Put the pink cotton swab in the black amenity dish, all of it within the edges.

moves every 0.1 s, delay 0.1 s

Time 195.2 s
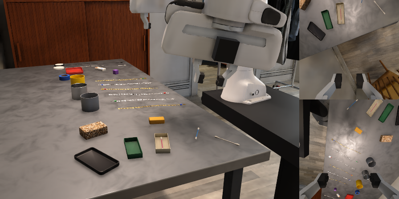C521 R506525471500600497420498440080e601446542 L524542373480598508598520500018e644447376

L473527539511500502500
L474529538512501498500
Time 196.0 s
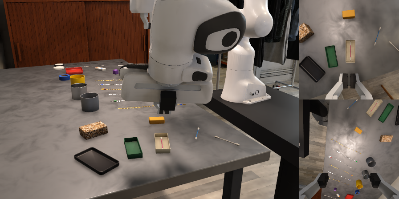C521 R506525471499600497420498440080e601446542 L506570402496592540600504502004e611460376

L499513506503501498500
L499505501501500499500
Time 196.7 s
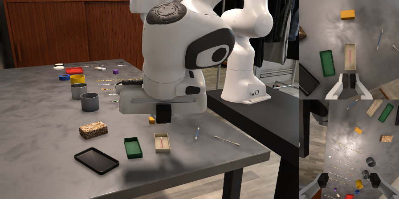C521 R506525471500600497420498440080e601446542 L505575405499590543600500502004e604464375

L502524521
L501528518500499500500
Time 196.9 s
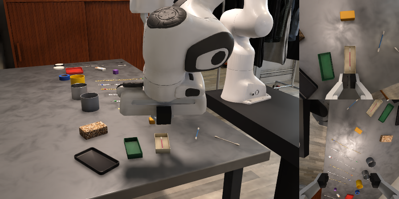C521 R506525471500600497420498440080e601446542 L505578408499590543600500502004e603466376

L501526511
L501520506
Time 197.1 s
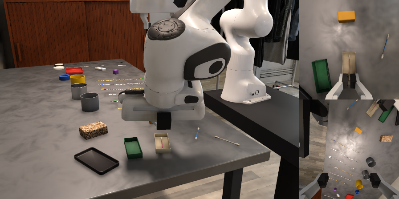C521 R506525471500600497420498440080e601446542 L506584412499590543600500502004e600469378

L500512502
hold
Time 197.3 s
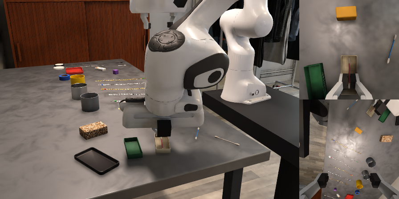C521 R506525471500600497420498440080e601446542 L506589413499590543600500503004e598471378

hold
L500499500
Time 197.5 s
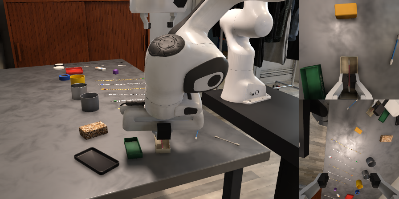C521 R506525471500600497420498440080e601446542 L506591414499590543600500502004e597472378

hold
L500502500
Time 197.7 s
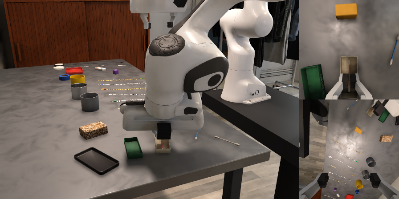C521 R506525471500600497420498440080e601446542 L506590414499590543600500503004e597471378

L501504500
L501506500
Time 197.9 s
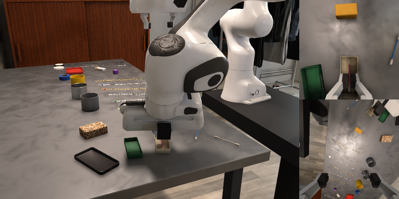C521 R506525471500600497420498440080e601446542 L506591414499590543600500503004e597472378

L500507500
L500507500
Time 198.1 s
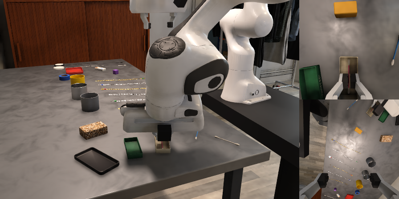C521 R506525471500600497420498440080e601446542 L506592414499590543600500503004e596472378

L500507500
L500504500
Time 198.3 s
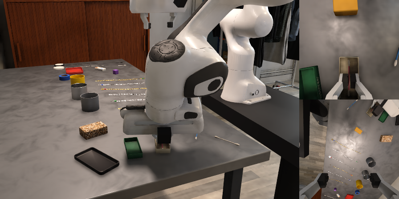C521 R506525471500600497420498440080e601446542 L506593413499590543600500503004e595473378

hold
hold
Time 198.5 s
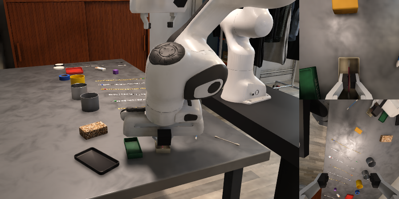C521 R506525471500600497420498440080e601446542 L506594413499590543600500503004e595473378

L500501501501500500495
hold
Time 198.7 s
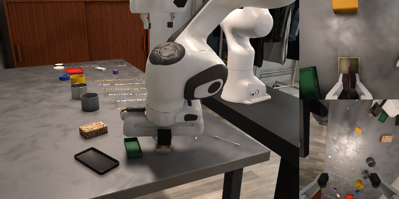C521 R506525471500600497420498440080e601446542 L506594413499590543600500503004e595473378

L500500500
L500497500
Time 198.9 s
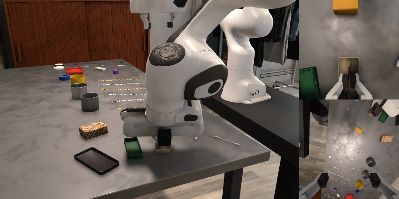C521 R506525471500600497420498440080e601446542 L506594414499590544600500503004e595474378

L500492500
L500486500
